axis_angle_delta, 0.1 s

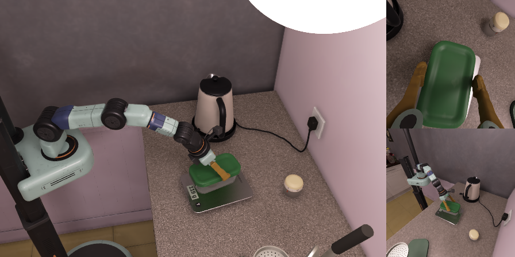R 477 -301 98, 50 -14 -86, -17 -98 6, 96. Camera -62 -942 1080, 41 59 -70, 82 -57 0

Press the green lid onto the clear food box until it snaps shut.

position: -0.1 -0.1 -0.3; rotation: 0.99 -0.14 0.00 2.2; gripper: 8.3
